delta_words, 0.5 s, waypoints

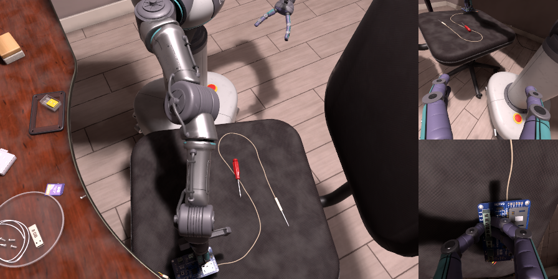R -21 821 217, 2 100 -9, 33 -9 -94, 4, tips 0 -9 96, 8 7 96, -8 6 96. L 185 723 839, -48 50 -72, -85 -5 53, 83, tips 0 50 96, 8 -49 97, -8 -49 97. Camera 1344, 0 85 53, 100 0 0

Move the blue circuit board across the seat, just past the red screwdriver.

R right 68 up 18 away 129 ccw 32 close 4t500515492i500490495m500489495 L right 0
